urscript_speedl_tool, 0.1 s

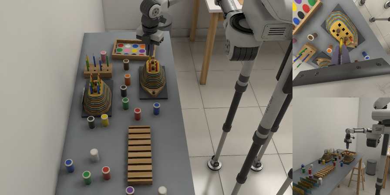R 15 851 1097, 0 100 1, 88 0 -48, 6. Base. Camera 1032, 0 72 69, 100 0 0

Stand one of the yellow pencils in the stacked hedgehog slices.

speedl(in_tool([-0.007, 0.005, 0.050, 0.00, 0.00, 0.00]), a=5)
rq_move(239)
set_base([0.000, 0.000, 0.00])
